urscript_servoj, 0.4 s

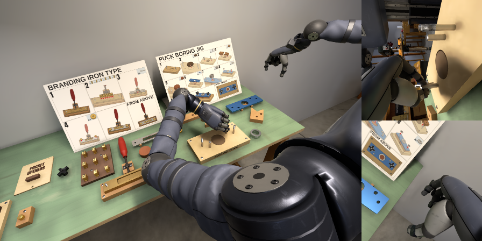R joints 105 79 -107 107 74 -55 31, 537 -400 1032, 0 0 -100, 100 5 0, 47, tips 15 5 124, 15 89 126, 6 44 74, -10 40 66, -22 39 60. L joints 51 16 -54 75 111 -101 -144, 432 -32 938, -13 -74 -66, 99 -8 -10, 0, tips 15 -38 124, 16 -57 125, 7 -45 63, -10 -43 56, -22 -42 51. Torso joints 725. Base. Camera 45 340 1454, 68 -30 -67, -48 -88 -9
servoj([1.8385, 1.3814, -1.8675, 1.8715, 1.2916, -0.9516, 0.5454]) # right
rq_move(131) # right
set_thumb([0.015, 0.005, 0.124]) # right
set_index([0.015, 0.089, 0.126]) # right
set_middle([0.006, 0.044, 0.074]) # right
set_ring([-0.010, 0.040, 0.066]) # right
set_little([-0.022, 0.039, 0.060]) # right
servoj([0.8962, 0.2734, -0.9509, 1.3118, 1.9422, -1.7634, -2.5059]) # left
rq_move(255) # left
set_thumb([0.015, -0.038, 0.124]) # left
set_index([0.016, -0.057, 0.125]) # left
set_middle([0.007, -0.045, 0.063]) # left
set_ring([-0.010, -0.043, 0.056]) # left
set_little([-0.022, -0.042, 0.051]) # left
set_torso([0.725])
set_base([0.000, 0.000, 0.0000])

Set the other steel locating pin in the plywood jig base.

rq_move(132) # right
set_thumb([0.014, 0.005, 0.125]) # right
set_little([-0.022, 0.039, 0.059]) # right
servoj([0.8763, 0.2766, -0.9379, 1.2983, 1.9504, -1.7642, -2.5546]) # left
rq_move(254) # left
set_thumb([0.018, -0.056, 0.117]) # left
set_index([0.019, -0.038, 0.117]) # left
set_middle([0.006, -0.045, 0.063]) # left
set_ring([-0.010, -0.042, 0.056]) # left
set_little([-0.021, -0.041, 0.051]) # left
set_base([0.000, 0.000, 0.0003])
